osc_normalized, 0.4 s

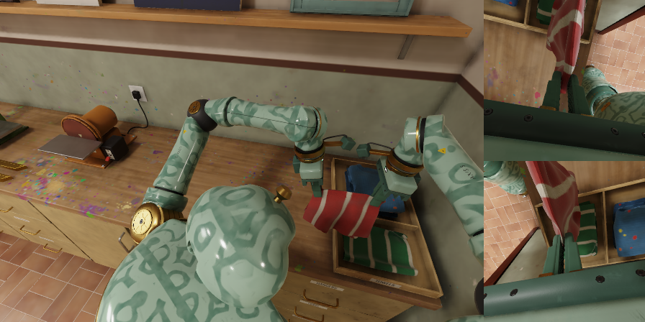R 547 -106 260, -5 5 -100, 85 52 -2, 4. L 465 16 264, 15 -29 -94, -86 -51 3, 12. Base. Camera 52 -129 738, 50 53 -68, 72 -69 -1

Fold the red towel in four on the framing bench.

[-0.169, 0.394, -0.033, 0.079, -0.027, -0.001, 0.88, -0.169, 0.394, -0.039, 0.030, -0.040, 0.015, 0.88, 0.000, 0.000, 0.000]
